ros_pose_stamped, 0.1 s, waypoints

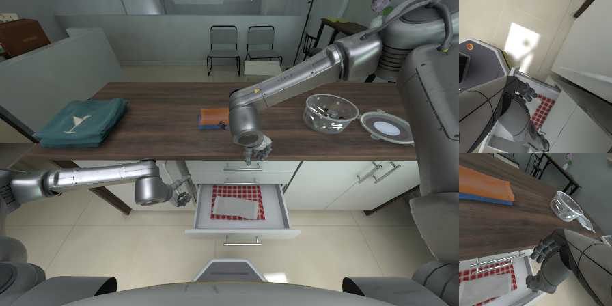R 506 -88 921, -7 7 -100, 70 -70 -10, 36, tips 14 25 134, 24 77 135, 6 77 135, -11 77 131. L 481 200 751, 78 -43 -45, 40 -21 89, 89, tips 10 2 134, 25 -103 135, 6 -103 135, -12 -104 132. Base. Head 0 49. Camera 133 1 1379, 66 0 -75, 0 -100 0
right_pose: {position: {x: 0.5061, y: -0.0882, z: 0.9209}, orientation: {x: -0.923, y: -0.382, z: 0.018, w: 0.047}}
right_gripper: {position: 0.0357}
right_thumb: {thumb_x: 0.0143, thumb_y: 0.0248, thumb_z: 0.1340}
right_index: {index_x: 0.0245, index_y: 0.0766, index_z: 0.1353}
right_middle: {middle_x: 0.0065, middle_y: 0.0768, middle_z: 0.1352}
right_ring: {ring_x: -0.0111, ring_y: 0.0771, ring_z: 0.1313}
left_pose: {position: {x: 0.4808, y: 0.2000, z: 0.7512}, orientation: {x: 0.732, y: 0.435, z: 0.267, w: 0.451}}
left_gripper: {position: 0.0891}
left_thumb: {thumb_x: 0.0100, thumb_y: 0.0019, thumb_z: 0.1342}
left_index: {index_x: 0.0250, index_y: -0.1033, index_z: 0.1353}
left_middle: {middle_x: 0.0063, middle_y: -0.1033, middle_z: 0.1352}
left_ring: {ring_x: -0.0118, ring_y: -0.1042, ring_z: 0.1315}
base: {forward: 0.0000, left: 0.0000, turn_left: 0.000}
head: {pan: 0.001, tilt: 0.849}

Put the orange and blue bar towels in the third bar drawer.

right_pose: {position: {x: 0.5442, y: -0.0671, z: 0.9232}, orientation: {x: -0.892, y: -0.452, z: -0.004, w: 0.019}}
right_gripper: {position: 0.0356}
right_thumb: {thumb_x: 0.0144, thumb_y: 0.0242, thumb_z: 0.1341}
right_index: {index_x: 0.0248, index_y: 0.0774, index_z: 0.1351}
right_middle: {middle_x: 0.0065, middle_y: 0.0776, middle_z: 0.1356}
right_ring: {ring_x: -0.0111, ring_y: 0.0770, ring_z: 0.1319}
left_pose: {position: {x: 0.4827, y: 0.2085, z: 0.7753}, orientation: {x: 0.742, y: 0.394, z: 0.250, w: 0.482}}
left_gripper: {position: 0.0889}
left_thumb: {thumb_x: 0.0096, thumb_y: 0.0018, thumb_z: 0.1341}
left_index: {index_x: 0.0250, index_y: -0.1037, index_z: 0.1353}
left_middle: {middle_x: 0.0063, middle_y: -0.1035, middle_z: 0.1352}
left_ring: {ring_x: -0.0117, ring_y: -0.1044, ring_z: 0.1315}
base: {forward: -0.0005, left: -0.0003, turn_left: 0.000}
head: {pan: 0.014, tilt: 0.841}
